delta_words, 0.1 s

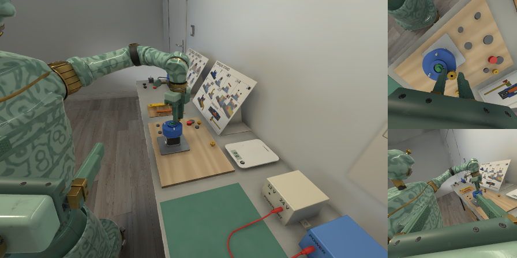R -189 166 186, -11 8 99, 99 13 10, 110. L -48 364 638, 0 100 0, 53 0 85, 25. Camera 1322, 3 55 84, 100 -5 0

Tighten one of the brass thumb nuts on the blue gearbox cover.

R right 0 L near 1 tipaway 0
